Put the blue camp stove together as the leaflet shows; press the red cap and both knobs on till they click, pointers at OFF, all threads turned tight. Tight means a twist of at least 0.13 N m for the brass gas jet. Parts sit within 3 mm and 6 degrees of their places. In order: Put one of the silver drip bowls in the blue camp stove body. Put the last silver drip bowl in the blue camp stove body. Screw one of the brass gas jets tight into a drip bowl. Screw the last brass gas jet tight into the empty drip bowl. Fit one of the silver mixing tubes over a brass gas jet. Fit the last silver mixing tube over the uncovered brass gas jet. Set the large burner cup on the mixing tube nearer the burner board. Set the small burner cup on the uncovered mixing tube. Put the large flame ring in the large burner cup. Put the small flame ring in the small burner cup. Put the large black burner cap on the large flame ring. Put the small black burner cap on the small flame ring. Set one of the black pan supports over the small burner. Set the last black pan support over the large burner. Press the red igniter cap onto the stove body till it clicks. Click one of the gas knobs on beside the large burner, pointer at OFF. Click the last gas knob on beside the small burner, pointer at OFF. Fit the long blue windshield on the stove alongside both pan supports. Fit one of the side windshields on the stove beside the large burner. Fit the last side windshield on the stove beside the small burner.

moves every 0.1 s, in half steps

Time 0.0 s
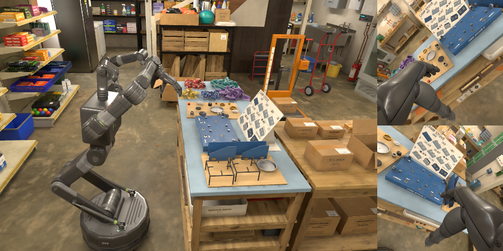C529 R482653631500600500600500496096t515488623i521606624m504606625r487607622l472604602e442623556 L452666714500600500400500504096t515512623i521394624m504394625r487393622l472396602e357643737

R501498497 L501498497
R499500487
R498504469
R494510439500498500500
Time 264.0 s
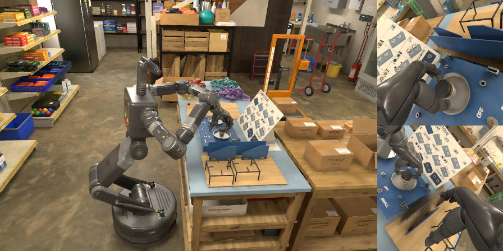C529 R556676574500600500587500549096t515488623i521606624m504606625r487607622l472604602e494673513 L568708624500600500409500541052t515487624i524419625m506419625r490460564l479461559e500667699

L497490502r500500502
L497474502r500500502
L489458513e496470505
L476450531500498500500e489454528
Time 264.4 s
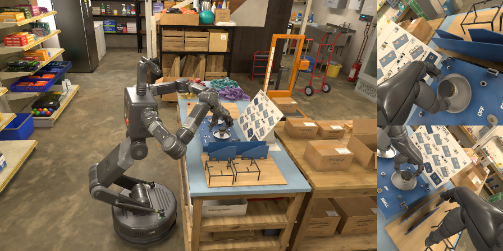C529 R556676574500600500587500549096t515488623i521606624m504606625r487607622l472604602e494673513 L567703625500600500409500541052t515487624i524419625m506419625r490460566l478461559e499665699

L456454559e481456565
L439464585e471466596
L427474604e460478617
L422478612
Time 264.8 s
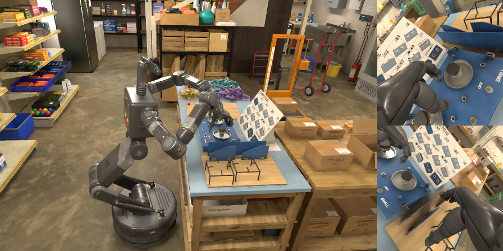C529 R556676574500600500587500549096t515488623i521606624m504606625r487607622l472604602e494673513 L555696642501600500408501540052t515487624i524419625m506419625r490460566l478461559e494657717

L421478610501498502500e448504612
L421478610501498502500
L420480608
L421480610
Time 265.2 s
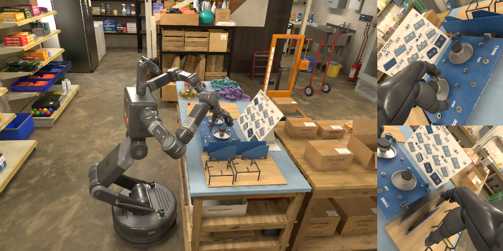C529 R556676574500600500587500549096t515488623i521606624m504606625r487607622l472604602e494673513 L540692663501600500408501539052t515487624i524419625m506419625r490460566l478461559e482658739

L421480610501498502500e416504593
L421480610e407502586
L420478611501498502500
L421478613
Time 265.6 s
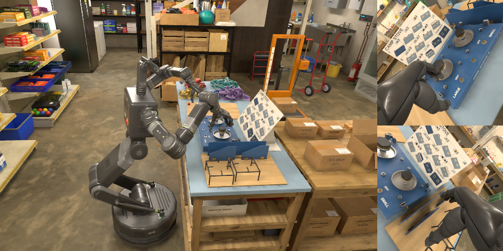C529 R556676574500600501587500549096t515488623i521606624m504606625r487607622l472604602e494673513 L525689684501600500407500538052t515487624i524419625m506419625r490460566l478461559e464660757

L422480612
L421480610499498503500
L421480610e376522546
L422480612500498500500e373522537
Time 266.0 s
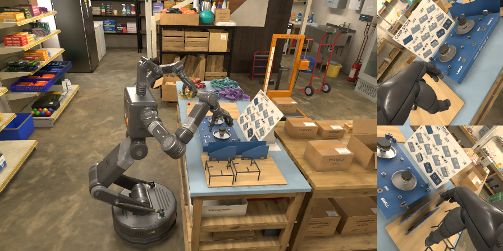C529 R556676574500600501587500549096t515488623i521606624m504606625r487607622l472604602e494673513 L510685706500600500407500537052t515487624i524419625m506419625r490460566l478461559e441664769

L422480612e374526527
L422478612501498502500e379526516
L421480610
L422480612501498502500
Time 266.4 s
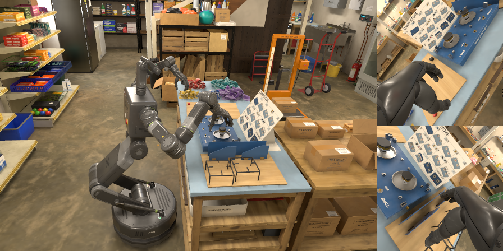C529 R555676574500600500587500549096t515488623i521606624m504606625r487607622l472604602e493673513 L495681727500600500407500536052t515487624i524419625m506419625r490460566l478461559e417669772

L422480612
L424480611
L427480604
L434482596
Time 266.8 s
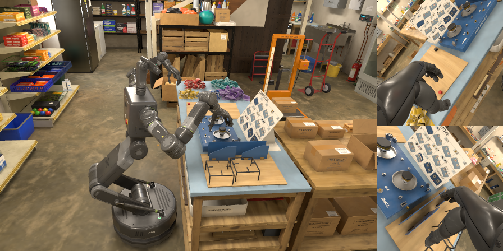C529 R555676574500600500587500549096t515488623i521606624m504606625r487607622l472604602e493673513 L480677748501600500406501535052t515487624i524419625m506419625r490460566l478461559e398674770

L447486576501498502500
L465490554
L482494529
hold
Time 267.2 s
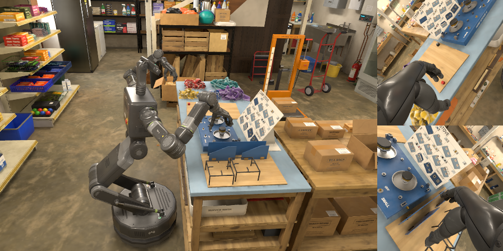C529 R555676574500600500587500549096t515488623i521606624m504606625r487607622l472604602e493673513 L473676758500600500406500535052t515487624i524419625m506419625r490460566l478461559e392676768

L501500502
hold
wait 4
L504500500
hold
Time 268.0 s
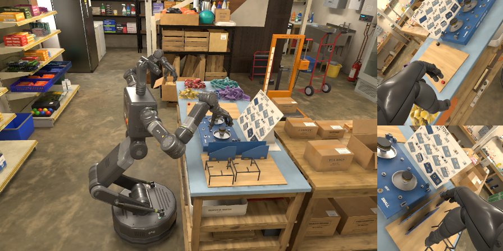C529 R555676574500600500587500549096t515488623i521606624m504606625r487607622l472604602e493673513 L474676758500600500406500534052t515487624i524419625m506419625r490460566l478461559e392675768

hold
L502498499
hold
R503500498t500502501i500498501m500497500r500497500l500498501
R515508493500502500500t500508501i500492501m500492500r500492500l500494503
R531520486501506502500t500505501i500495501m500499500r500495500l500496502
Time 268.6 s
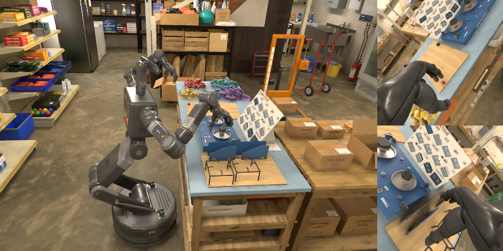C529 R556676574500600500587500549096t515491624i521602625m504603625r488603622l472602604e493673513 L474676758500600500406500534052t515487624i524419625m506419625r490460566l478461559e392675768

R561538473503514505500t500517503i500491502m500494500r500493500l500495503
R584552461505520509500t500504500i500497500r500497500l500501500
R600562452506528510500i500497500r500496500l500501500
R606566451506532510500t500499500i500501500m500499500l500498501
